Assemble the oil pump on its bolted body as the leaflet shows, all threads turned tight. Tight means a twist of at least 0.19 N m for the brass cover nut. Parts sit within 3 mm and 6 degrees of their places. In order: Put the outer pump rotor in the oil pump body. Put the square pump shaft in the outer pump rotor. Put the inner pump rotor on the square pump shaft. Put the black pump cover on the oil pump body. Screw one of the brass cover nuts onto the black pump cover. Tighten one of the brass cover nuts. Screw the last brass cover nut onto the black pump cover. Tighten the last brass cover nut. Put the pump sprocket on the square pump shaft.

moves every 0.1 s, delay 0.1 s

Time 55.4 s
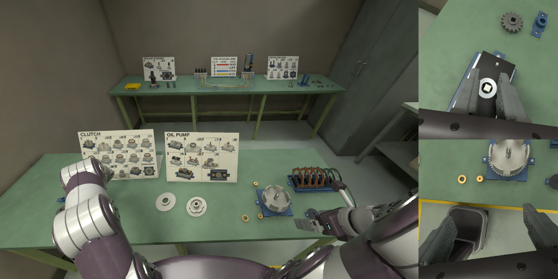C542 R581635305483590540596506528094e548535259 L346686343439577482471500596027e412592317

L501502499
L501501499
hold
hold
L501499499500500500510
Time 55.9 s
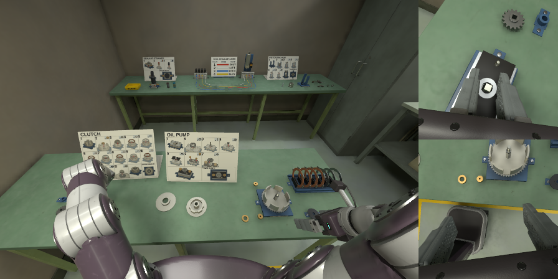C542 R581635305483590540596506528094e548535259 L346688343439577482471500596027e411593317

L501499499500500500509
hold
hold
L500498499
L500493499
L501488500
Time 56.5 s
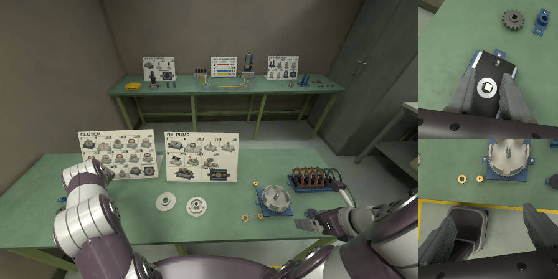C542 R581635305483590540596506528094e548535259 L346688343439577482471500596036e411593317

L505481501
L508477501
L508479502
L507486501
L504493500
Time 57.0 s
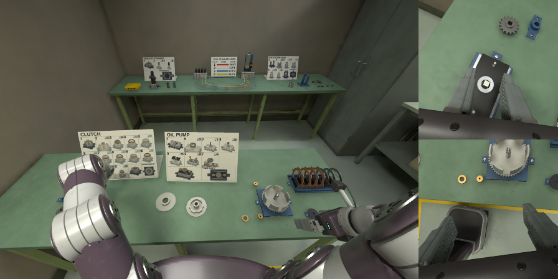C542 R581635305483590540596506528094e548535259 L349679344439577482471499596036e414586316

hold
hold
L501499499
hold
B500494500
B501485500
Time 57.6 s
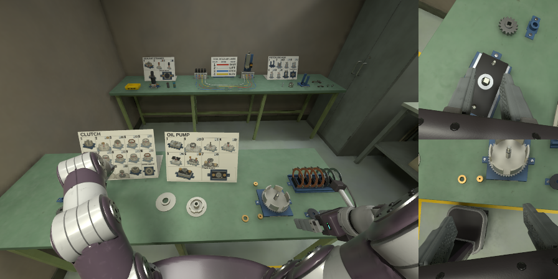C542 R581635305483590540596506528094e548535259 L350677344439577482471500596036e415585316

B502474500
B503464500
B503454500
B504446500
B505439500
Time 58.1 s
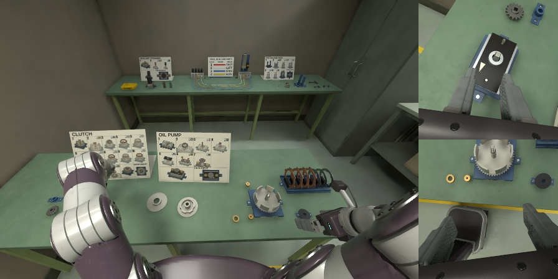C542 R582635305483590540596506528094e549535259 L351677344439577482471500596036e416584315

B505435501
B505432501
B505431500
B505432500
B504435500
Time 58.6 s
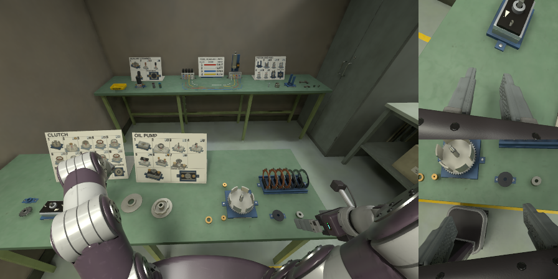C542 R581635305483590540596506528094e548535259 L350677344439577482471500596036e415585316

B504440500
B504445500
B503454500
B503462501
B502473500
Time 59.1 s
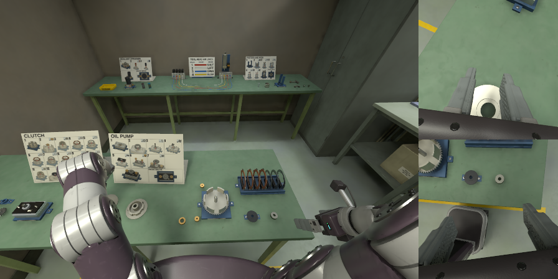C542 R581636305482590540596506528094e546535259 L349677344439577482471500596036e413585315

B501484500
hold
hold
hold
hold
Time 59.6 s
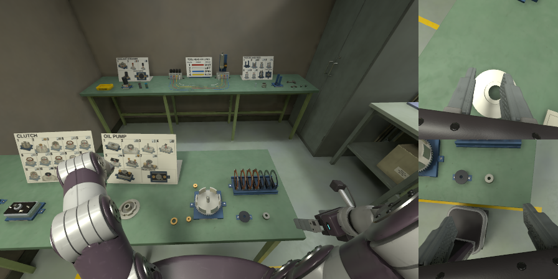C542 R581635305483590540596506529094e547535259 L349677344439577482471500596036e414585316

hold
L512498499501496499500
L521500499501492497503
L531501499501489496500
L539501499502486495500
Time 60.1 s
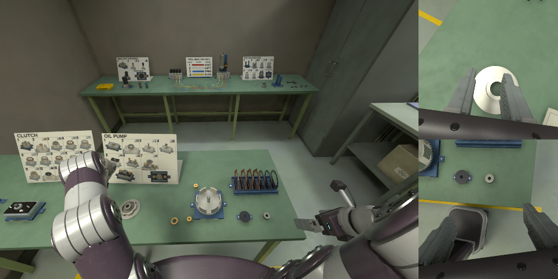C542 R581635305483590540596506528094e548535259 L354677344442579479466499594036e416584316

L546501500503483494500
L548501501503481494500
L549501501503481494500
L550501502504481493500
Re500500499 L550501504505481494503e513492509
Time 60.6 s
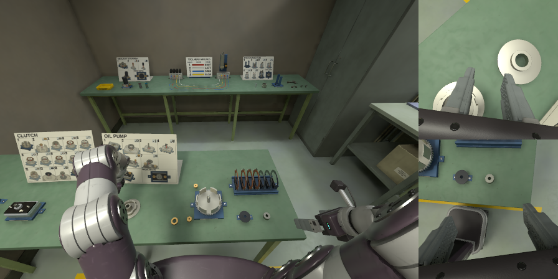C542 R581635305483590540596506528094e547535259 L376678345457585468439499579039e424581320

L550501504505481494504e513492509
Re501500500 L550502505505481494500e514492508
L549501507505481495500e514494505
L549501508505481495500e515496504
L549501508506481496500e515497502
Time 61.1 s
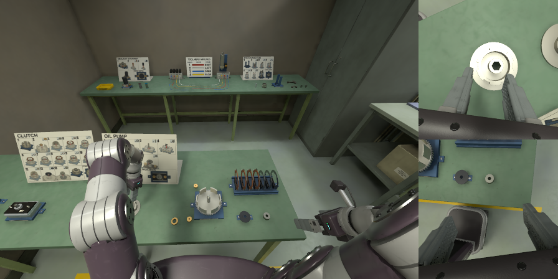C542 R581636305483590540596506528094e548535259 L402679348476591465416499555043e432578323

L548501509506481496503e516496501
L547501511507481496500e516497501
L547501513507481497500e516497501
L547501513507481498500e518497501
L546500514507481498500e518497501
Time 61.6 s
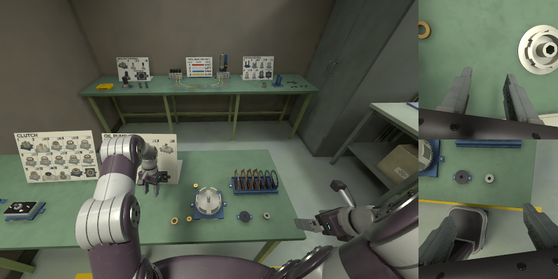C542 R581635305483590540596506528094e547535259 L427680354492595471403499523046e441576325

L546500516507481498500e518498501
L544500518507481499503
L543501519507481499500
L543501520508481500500
L543501521508481501500
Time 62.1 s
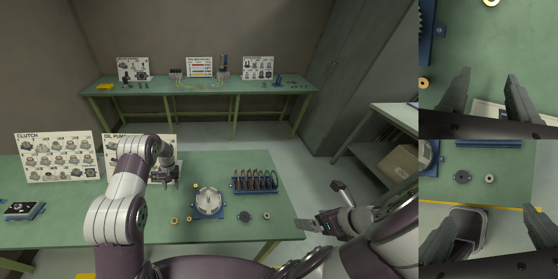C542 R581636305483590540596506528094e547535259 L450681364501598482401499489049e451576326

L542502522507481501500
L540504522507482501500
L538509521507482502500
L534514519507483502500
L522518512505486502500
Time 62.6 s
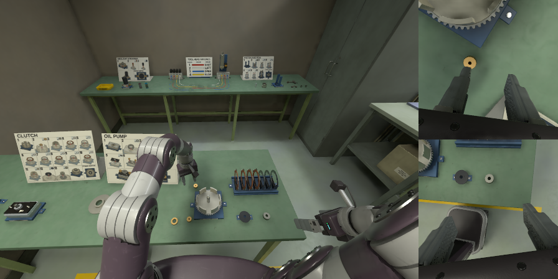C542 R581636305483590540596506528094e547535259 L471684376501600495410499457049e463580328

L510518506504491501500
L502511502
hold
hold
L500499499500499500500
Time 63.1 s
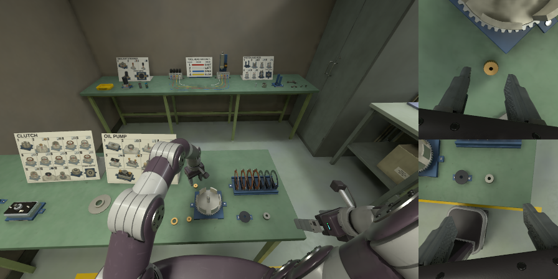C542 R581636305483590540596506528094e547535259 L477690379500600500417500445049e468586330

hold
hold
hold
hold
L498500498
hold
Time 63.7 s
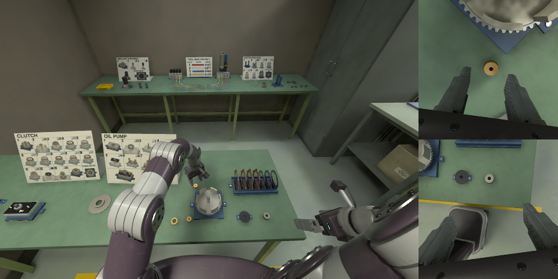C542 R581636305483590540596506528094e547535259 L477690379499600500417499444049e468586330

hold
hold
L499504499501500500495
L498509498501500500488
L498516497
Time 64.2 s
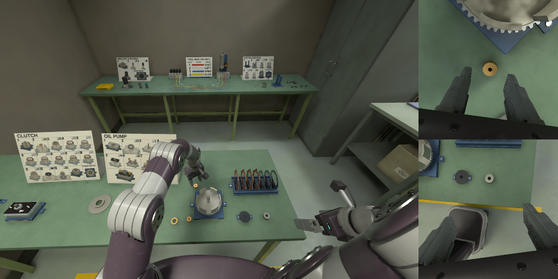C542 R581636305483590540596506528094e547535259 L477692379499600500417500444037e467586330

L498519497
L498518498
L499513498
L500506499
L500502499
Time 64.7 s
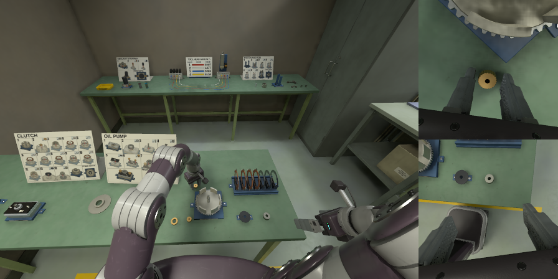C542 R581636305483590540596506528094e547535259 L477701378499600500417500444037e468592331

hold
hold
L499499499500500500478
hold
hold
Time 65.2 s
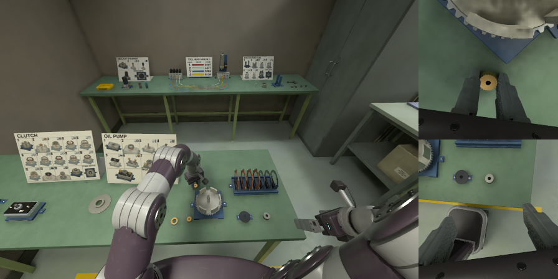C542 R581636305483590540596506528094e547535259 L476701378499600500417500444024e468593332

hold
L500498499
L500492499
L499483500
L499472499
L500462499
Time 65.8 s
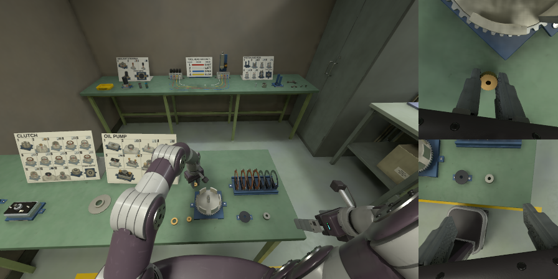C542 R581636305483590540596506528094e547535259 L476696378499600501417500444024e467590331

L500458499
L500459499
L499467499
L500477500
L499489499
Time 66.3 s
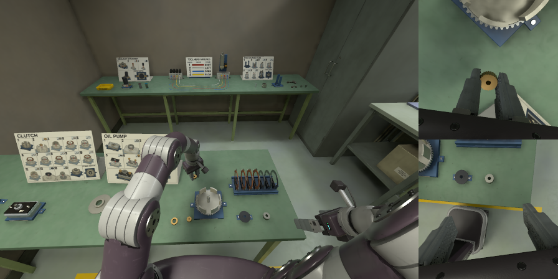C542 R581636305483590540596506528094e547535259 L476677378499600501417500444024e466577326

hold
L499499499
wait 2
B500504500
L500499499 B499510500
L498499499500500499500 B498518500
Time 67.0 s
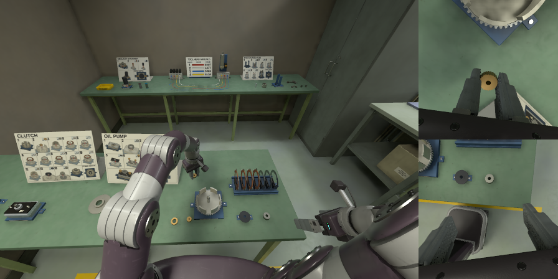C542 R581636305482590540596506528094e546535259 L476676378499600500417499444024e465576325

B498525500
B498533499
B497539499
B497545499
L500499499 B496551499
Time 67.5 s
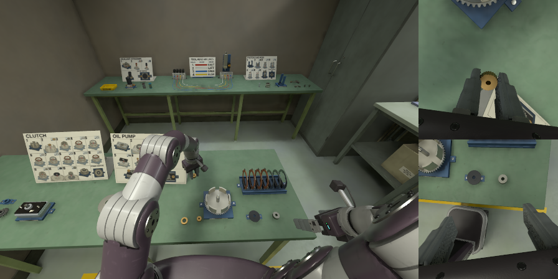C542 R580636305483590540596506528094e546535259 L476676378500600500417500444024e465576325

B496557499
B495562500
B495566500
B495569499
B495570499
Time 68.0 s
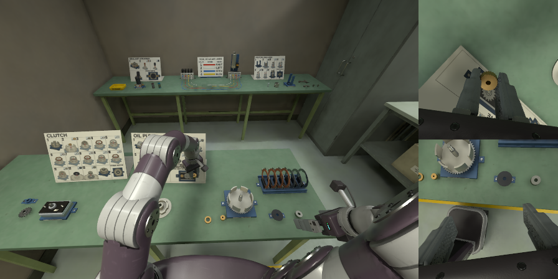C542 R580636305482590540596506528094e546535259 L476676378500600500417500444024e465576325

B494572499
B494574499
B495574499
B495573499
B495572499
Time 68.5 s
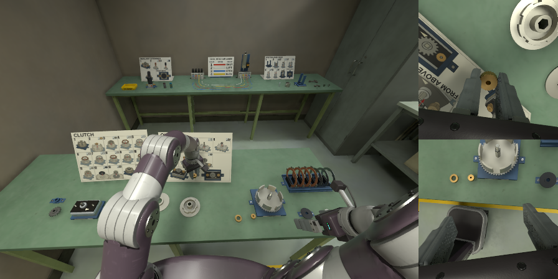C542 R581636305483590540596506528094e547535259 L477676378500600500417500444024e466576325

B495570499
B495566499
B495562499
B495558499
B496553499
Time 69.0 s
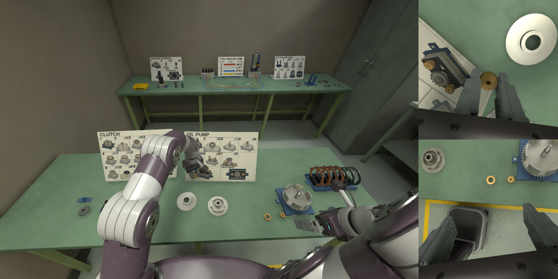C542 R581635305483590540596506528094e548535259 L477676378500600500417500444024e467576325

B497547499
B497541500
B497535500
B498528500
B499521499
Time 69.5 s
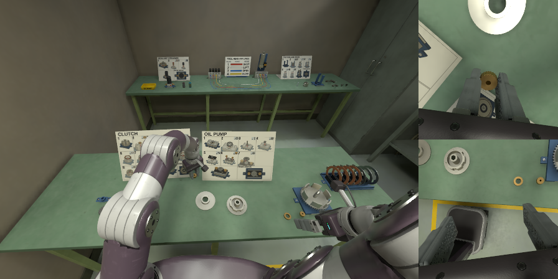C542 R581636305483590540596506528094e548535259 L477676378500600500417500444024e467576325

B499512500
B499505500
hold
hold
hold
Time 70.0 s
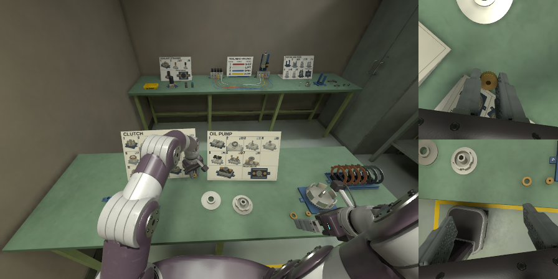C542 R581636305483590540596506528094e548535259 L477676378500600500417500444024e466576325

hold
hold
L492499495500497500500
L485498490500494500500
L475498485500490500500
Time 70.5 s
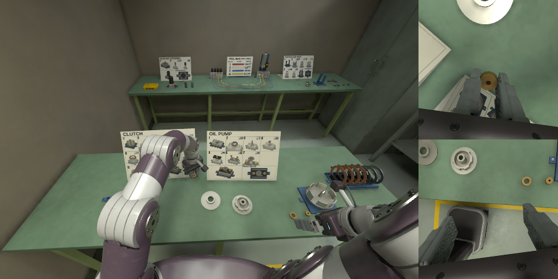C542 R581636305483590540596506528094e547535259 L476676378500600500418500442024e466575324

L467498481500486500500
L460498477499484500500
L457498475499483500500
L456498474499482501500
L456498474499481501500
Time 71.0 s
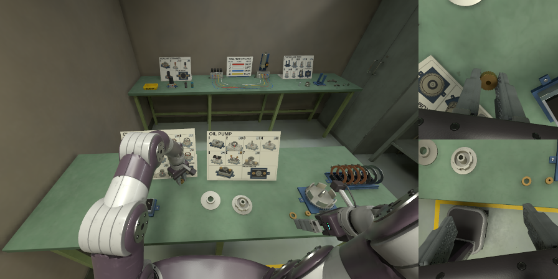C542 R581636305483590540596506528094e547535259 L458675368501600500435501424024e456568319

L456498474499482501500
L455499474499482501500
L455501474499482501500
L457503475500482501500
L460508477500483501500
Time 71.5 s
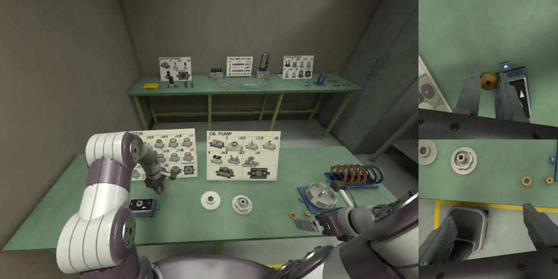C542 R581636305482590540596506528094e547535259 L435675354501600500464500407024e443563313

L465512480499485500500
L478515487499489500500
L490515494500492501500
L497509498
hold
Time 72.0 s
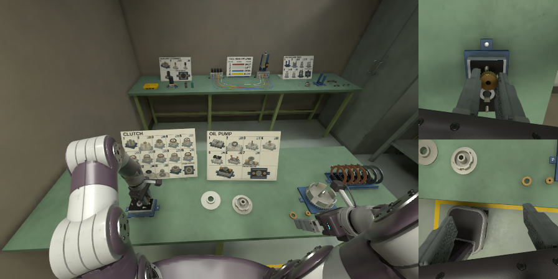C542 R581635305483590540596506528094e548535259 L421682346501600499487500401024e434566312

hold
hold
hold
hold
L500500500
L501500500
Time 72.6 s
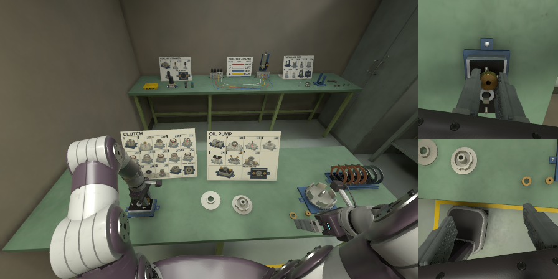C542 R581636305483590540596506528094e548535259 L421683346501600500488500401024e434566312

hold
hold
hold
L500501500
L500503501
L500503501
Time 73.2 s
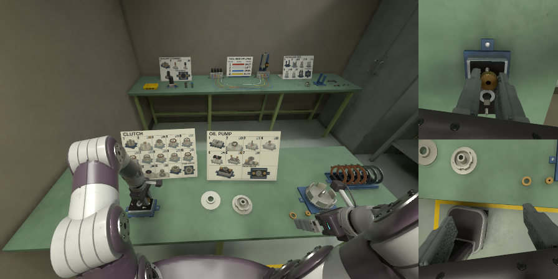C542 R581636305483590540596506528094e547535259 L421683346501600500488500401024e434567312

hold
L500501499
L500503499
L500504499
L500504499
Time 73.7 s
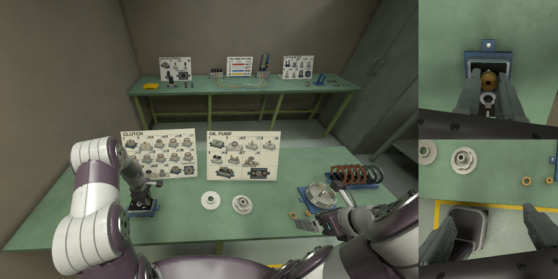C542 R581636305483590540596506528094e547535259 L421685347501600500488500401024e434568313

L500503499
L500503500
L500502500
L500501500
L500500499501500501500
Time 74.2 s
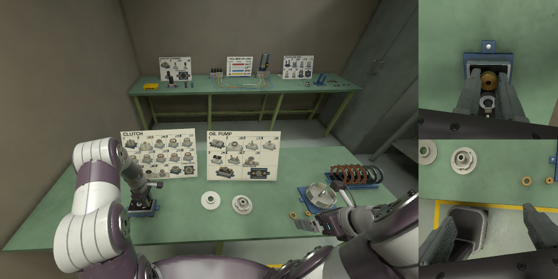C542 R581636305483590540596506528094e547535259 L421687346501600499488500401024e433570314

L500500500
hold
hold
L500500500500522500500
L500500500500544499500
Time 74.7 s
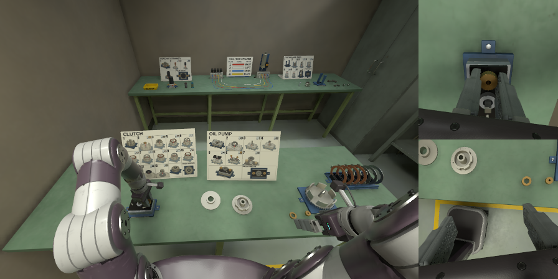C542 R581636305483590540596506528094e547535259 L421687347500600500484500401024e434570315

L501500500501554499500
L501500500501554500500
L501500500501555500500
L501500499500555500500
L501500499500555500500
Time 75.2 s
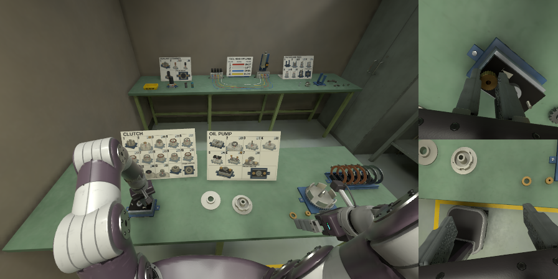C542 R581636305483590540596506528094e548535259 L421687347500600500409500458024e434570315

L501500499500554499500
L501500499500554499500
L501500499501555499500
L500500498501555499500
L500500498500555500500
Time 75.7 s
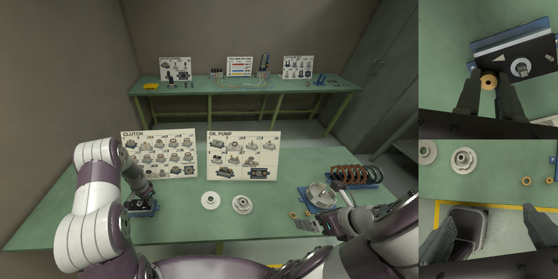C542 R581636305483590540596506528094e548535259 L422687347500600500416500554024e434570314

L500500498500554500500
L500500498500554500500
L500500498500555500500
L500500498500555500500
L499500498500555500500
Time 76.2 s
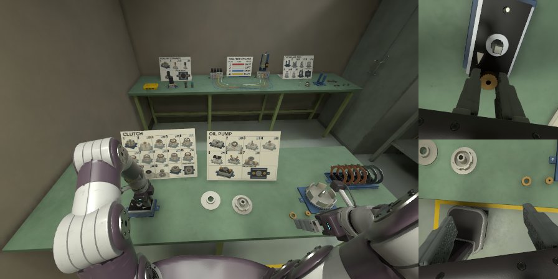C542 R581636305483590540596506528094e547535259 L422687346500600500501500600024e434570314

L499500498500555499500
L499500499501554499500
L499500499501551500500
L499500499501533500500
hold
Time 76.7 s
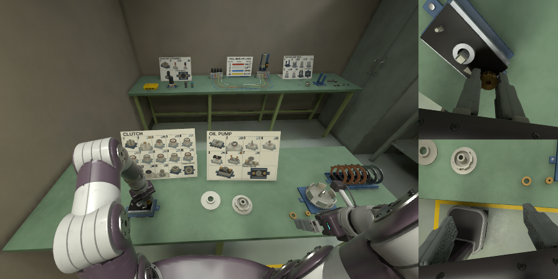C542 R581636305483590540596506528094e547535259 L421687346500600500582500558024e434570314

hold
hold
L499500499500477500510
L499499499500454500508
L499499499500444500500
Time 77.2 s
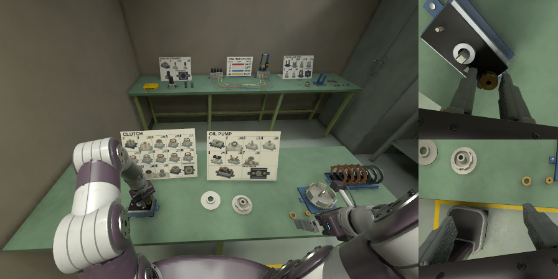C542 R581636305483590540596506528094e547535259 L421688346500600500571500571034e433570314

L500499500499444500500
L501499500499444501500
L501499500500444501500
L500499499500444500500
L500499499500444500500
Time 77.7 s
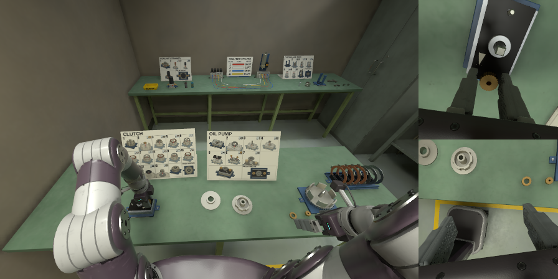C542 R581636305483590540596506528094e547535259 L422687346500600500475500597032e434570314

L500499500499444500500
L500499500499444500500
L500499500500445500500
L500499499500444500500
L500499499499444500500
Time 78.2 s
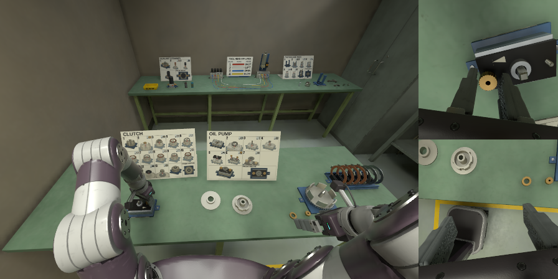C542 R581636305483590540596506528094e547535259 L421687346500600500404500529032e434569314

L500499499499444500500
L500500499500444500500
L500499499500444501500
L500499499499444500500
L500499500500444500500
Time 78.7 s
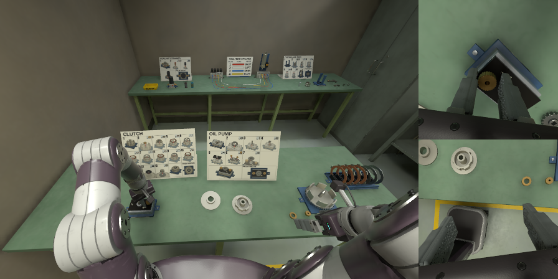C542 R581636305483590540596506528094e547535259 L421687346500600500426500433032e434569314

L500499500500444500500
L500499500500444500500
L500499499500444500500
L500499499499444500500
L500499499499444500500
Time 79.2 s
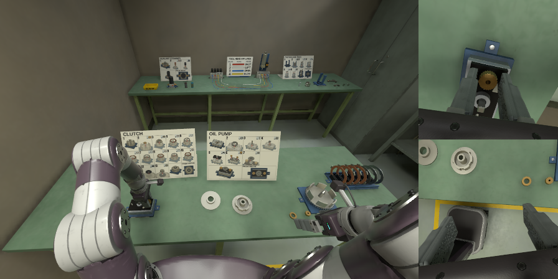C542 R581636305483590540596506528094e547535259 L421687346500600500519500402032e433569315

L501499500500444501500
L501499500500444501500
L500499499500444500500
L500499499500444500500
L500499499500452500483
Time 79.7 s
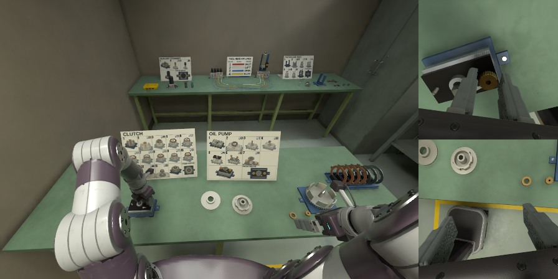C542 R581636305483590540596506528094e547535259 L421687346500600500594500466032e433569315

L500499499500490500500
L500500499500531500500
L500500499500552500500
L500500499500556500500
L500500499500556500500
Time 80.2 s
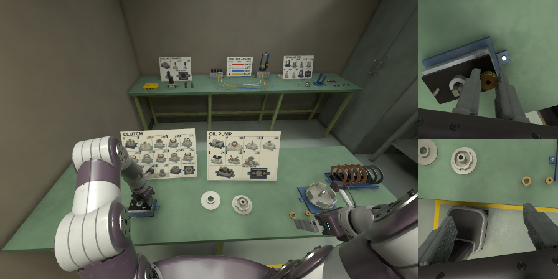C542 R581636305483590540596506528094e547535259 L421687346500600500584500445024e433569315

L500500499501556500500
L500500499501556499500
L500500499500556499500
L500500499500556500500
L500500499501556500500
